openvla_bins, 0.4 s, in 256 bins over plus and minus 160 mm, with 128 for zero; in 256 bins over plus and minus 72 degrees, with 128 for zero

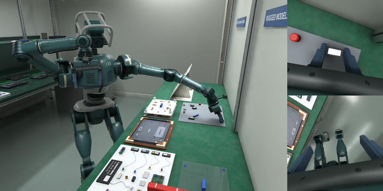R -279 -58 1013, 0 95 32, -88 15 -45, 110. L 530 160 1371, 48 85 20, -17 32 -93, 40. Base. Camera 616, 0 -95 -32

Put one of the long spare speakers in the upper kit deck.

128 128 128 128 128 128 255 124 113 126 129 130 129 69 128 128 128
